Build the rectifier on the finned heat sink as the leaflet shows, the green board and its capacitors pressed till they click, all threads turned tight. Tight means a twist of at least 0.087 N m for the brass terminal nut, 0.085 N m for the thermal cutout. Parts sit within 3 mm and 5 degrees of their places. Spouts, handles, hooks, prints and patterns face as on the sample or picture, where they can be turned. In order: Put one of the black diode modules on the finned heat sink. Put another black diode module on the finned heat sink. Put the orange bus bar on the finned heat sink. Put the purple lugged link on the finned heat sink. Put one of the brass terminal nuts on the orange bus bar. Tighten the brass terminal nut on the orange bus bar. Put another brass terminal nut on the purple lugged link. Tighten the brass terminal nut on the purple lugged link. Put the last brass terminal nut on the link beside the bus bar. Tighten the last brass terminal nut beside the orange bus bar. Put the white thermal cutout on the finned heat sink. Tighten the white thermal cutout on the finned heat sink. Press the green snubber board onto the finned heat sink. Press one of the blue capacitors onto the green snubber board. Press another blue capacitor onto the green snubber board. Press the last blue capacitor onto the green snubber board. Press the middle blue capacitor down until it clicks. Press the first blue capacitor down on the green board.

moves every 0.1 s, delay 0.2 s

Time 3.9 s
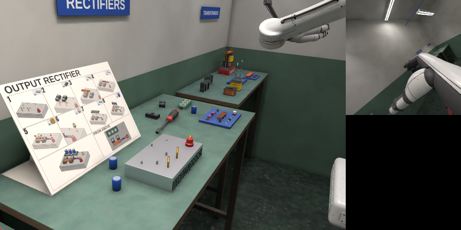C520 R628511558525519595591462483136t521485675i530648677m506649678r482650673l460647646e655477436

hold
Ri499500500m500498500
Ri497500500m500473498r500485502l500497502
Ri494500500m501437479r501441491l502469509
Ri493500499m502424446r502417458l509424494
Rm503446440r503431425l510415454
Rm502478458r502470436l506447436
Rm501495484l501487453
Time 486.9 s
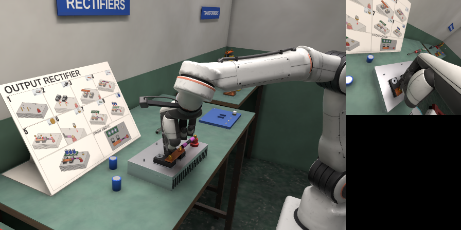C520 R502599438499600505483495598000t530562614i525566676m508562605r486557594l468555585e611532439

R503497500
R503499499i500501500
R503500499
R502501499
R502502499i499502501
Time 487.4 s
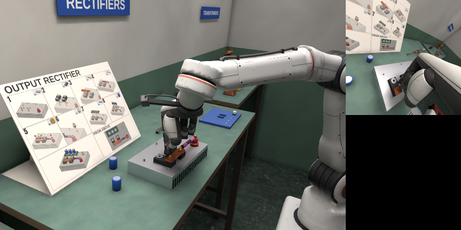C520 R503598438499600505482495598000t530562614i524568677m508562605r486557594l468555585e612532439

R502502499i499503501
R501502499i500502501
hold
Ri500499500
Ri500499500
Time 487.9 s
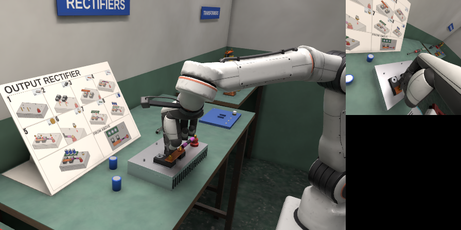C520 R503599437499600505483495598000t530563614i524570677m508562605r486557594l468555585e612532439

hold
Ri500498499
hold
hold
hold
R501500500i500501500
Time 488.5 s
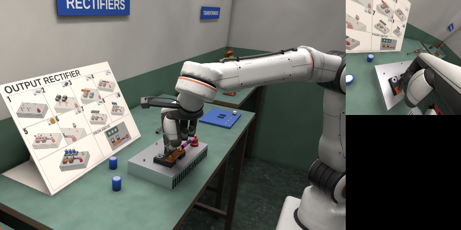C520 R503599438499600505483495598000t530562614i524568677m508562605r486557594l468555585e612532439

R500500501
R499500501i499502501
R498500502
R497500503
R496500503
R496500504
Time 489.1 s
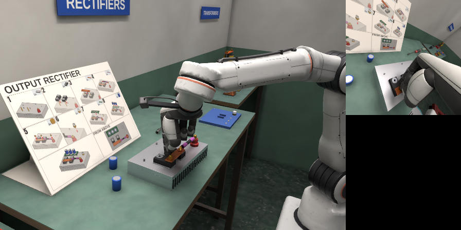C520 R502599438499600505482495598000t530562614i524567677m508562605r486557594l468555585e611532439

R496501504
R495501504
R495500504
R494500505
R494500505
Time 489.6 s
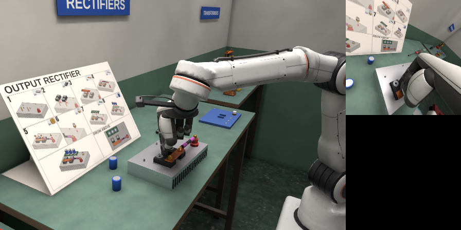C520 R500599440499600505482495598000t530562614i524567677m508562605r486557594l468555585e610533439

R494500505
R494499505
R494499505i500501500
R494499504
R495499504i500501500
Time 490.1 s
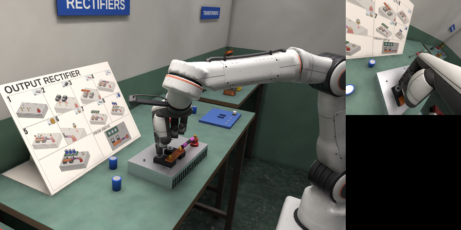C520 R496599442499600504483495598000t530562614i524568677m508562605r486557594l468555585e607534438

R496499503
R497499503
R498499502i499502501
hold
R501499501i500503501
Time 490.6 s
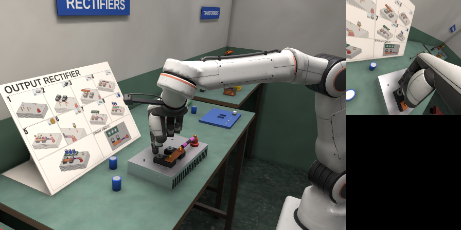C520 R493599443499600505482495598000t530562614i525565676m508562605r486557594l468555585e604535438

hold
hold
R502496500
R502493500500501500500
R504489500
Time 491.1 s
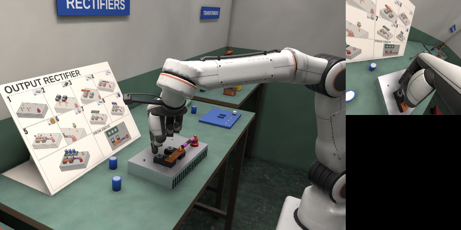C520 R493599444499600505482495598000t530563614i525568677m508562605r486557594l468555585e604535438

R506488499
R509487497
R511488496
R514491495
R514494495
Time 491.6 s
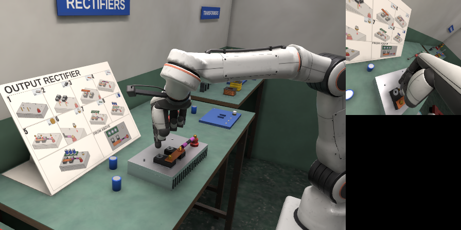C520 R496594443499600505483495599000t530563614i525568677m508562605r486557594l468555585e606534438

R513496495
R510498496
R506499498
R504500499
hold
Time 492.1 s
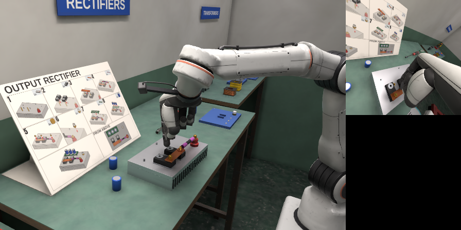C520 R502591440499600505483495598000t530563614i525568677m508562605r486557594l468555585e611532439

hold
hold
R501502500
R502504499500499500500
R502506497
R502507496
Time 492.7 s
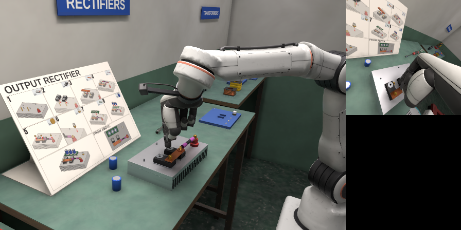C520 R502592440499600505483495598000t530563614i525568677m508562605r486557594l468555585e611532439

R502509497
R502509498
R502507499
R502506499
R501506500i500498499
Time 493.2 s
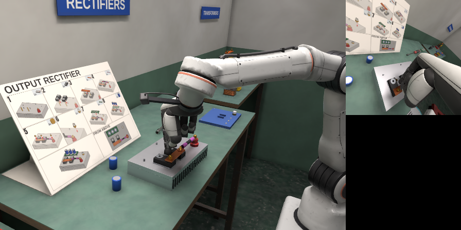C520 R503597438499600505482495598000t530563614i525568677m508562605r486557594l468555585e612532439

R501505500
R501504500i500497499
R500503500i500498500
R499502501
R498501502i500499500
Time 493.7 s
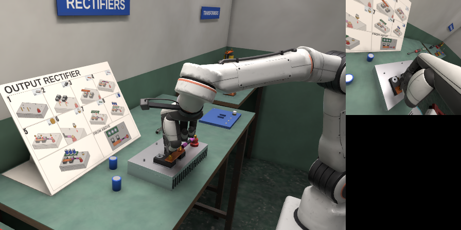C520 R503600438499600505482495598000t530563614i524568677m508562605r486557594l468555585e612532439

R496500503
R495499503
R495499504
R495499504
R494499504
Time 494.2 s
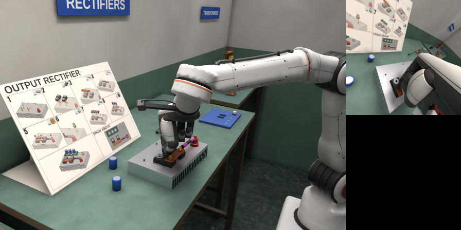C520 R501600439500600505482495598000t530563614i524568677m508562605r486557594l468555585e610533438

R495499504
R495499503
R496499503i500498499
R497499502
R499499502i500497499
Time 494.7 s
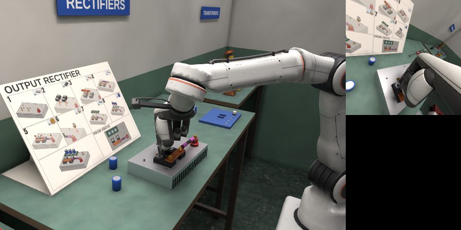C520 R498600440500600505482495598000t530563614i524568677m508562605r486557594l468555585e608533438

hold
Ri500496499
Ri500498499
Ri500499499
hold
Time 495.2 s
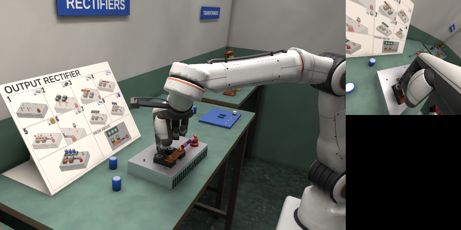C520 R497600441499600505482495598000t530563614i525567677m508562605r486557594l468555585e607534438

Ri500501500
Ri499502500
R500499500
R499499501i499503501
R497499502
R496499503i499504501
R496500502i499502501
R496499502
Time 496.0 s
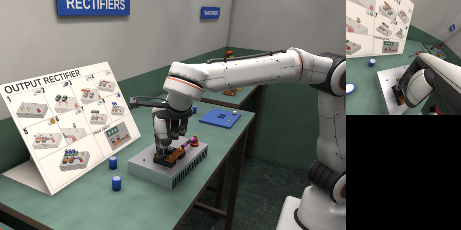C520 R496600441499600505482495598000t530562614i524567677m508562605r486557594l468555585e607534438

R495499502i500501500
R495499502
R495499502
R496499502i500499500
R498500501i500498500
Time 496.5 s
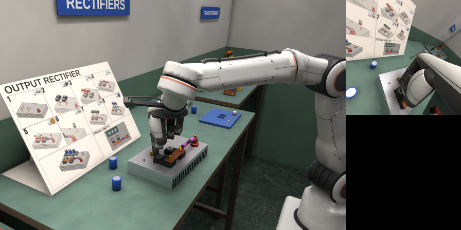C520 R493600442500600505482495598000t530563614i524568677m508562605r486557594l468555585e604535438

R499499501i500499500
R501497500i500501500
R503496500
R504492500
R505489501
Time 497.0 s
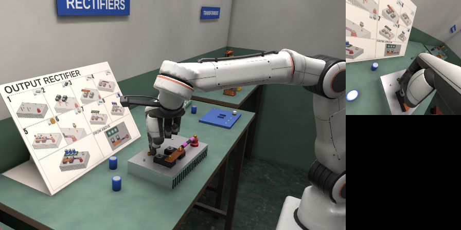C520 R492600442500600505482495598000t530563614i525567677m508562605r486557594l468555585e603535437

R506486501i499502501
R506485501
R505486500i500503501
R504490500
R502494500
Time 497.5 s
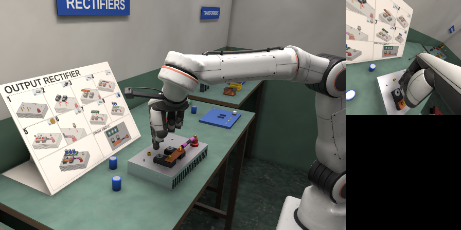C520 R494595443499600505482495598000t530562614i525567676m508562605r486557594l468555585e605534438

hold
hold
hold
hold
R501497501
R501494501
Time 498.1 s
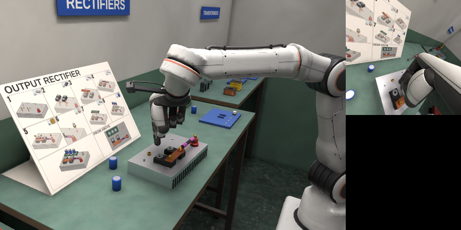C520 R495592442499600505482495598000t530563614i525568677m508562605r486557594l468555585e605534438

R501492500
R501491500
R501491500
R501492501
R501495501
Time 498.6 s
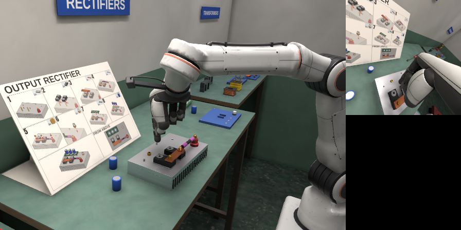C520 R494589442499600505482495598000t530563614i525568677m508562605r486557594l468555585e605534438

hold
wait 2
Rt500501503i499504501
Rt499499521i497523505
Rt496476552i496552505
Rt493437557i497562500l501500500
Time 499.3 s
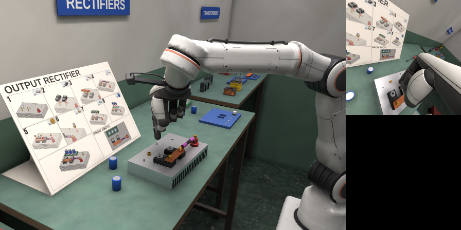C520 R494587442499600505482495598000t530563615i525569677m508562605r486557594l468555585e605535438

Rt494430536i500552494
Rt497449509i501530494l501501500
Rt499477498
Rt499491498i500504499
Rl501500500
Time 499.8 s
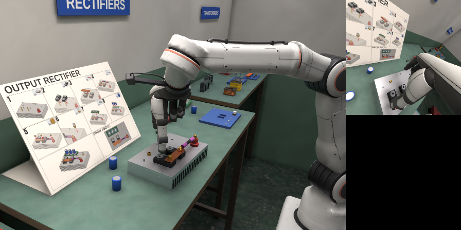C520 R494587442499600505482495598089t522493677i521644677m508562605r486557594l469555585e605535438

R501499501500498500500t500509501i500495501
R501499501500495500500t500512502i500490502
R500500501500492500500t500512501i500489501
R500500501500489500500t500511500i500488500
R500499502500488501500t500509500i500488500
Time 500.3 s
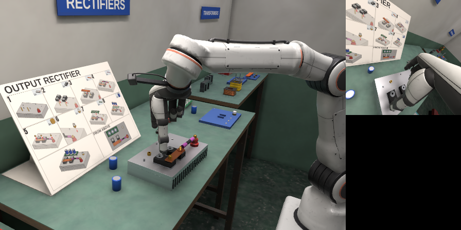C520 R494587443499600505477495597085t522495677i522640678m508562605r486557594l470556585e606534438

R500499502499487501500t500510500i500488500
R499499502499485500500t500510500i500487500
R499499502499484500500t500510500i500488500
R499499501500482501500t500509500i500488494
R499499501500482501500t500508498i500488486
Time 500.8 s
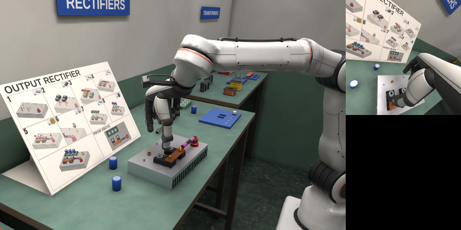C520 R493587443499600504454496589059t522511677i522619678m508562605r486557594l470556585e613532441

R499499502499481501500t500508494i502488480
R498499503499480500500t500509487i502490485
R498499502499479500500t501509484i502490493
R498499502499479501500t500504491i501490499
R499499503499479501500t501506490i501488500
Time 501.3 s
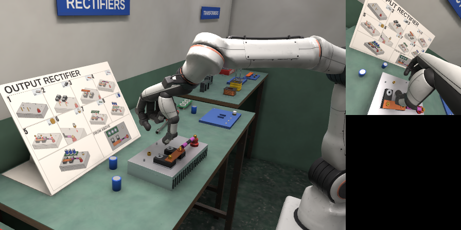C520 R492588444499600503426497567033t522526667i524599657m508562605r486557594l470556585e622530444

R499499503500479501500t501510494i500495500
R498500502500478500500t502511495i501494500
R498500502499478500500t501508499
R498500503499478500500t501506500
R498499503499479500500t500505500i500499499
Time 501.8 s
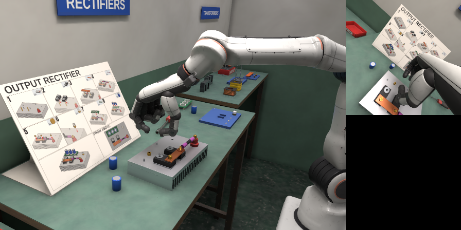C520 R490588444499600502405498532014t524539655i525587657m508562605r486557594l470556585e627529446

R498499502499479500500t500500499i500497498r500500499l500500499
R498499502499479500500t500500499i500499500r500501500
R498500502499480500500t500504500r500500501
R498500502499481500500r500500501l501500500
R499500502499481500500t500503500i500497499r500500499
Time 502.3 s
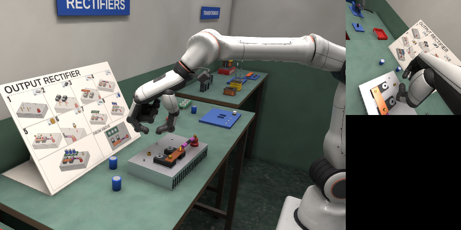C520 R489588445499600501400499493009t524543654i526585657m508562605r486557593l469556584e626529447

R499499502499482500500t500501500i499500500r500500499
R499500502499484499500t500501499i500498499
R499500501500485499500t500501500i500501500r500500501
R499500501500486499500
R499500502499487500500
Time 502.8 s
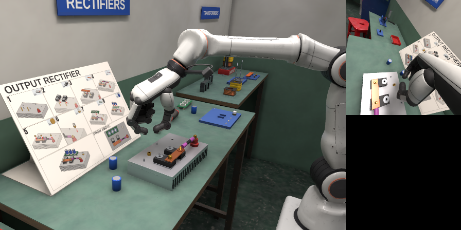C520 R487588446500600500408500460003t525548654i526584657m508562605r486557593l470556584e619530449

R499500502499489500500
R500500501500491499500
R500499500500493499500
hold
hold
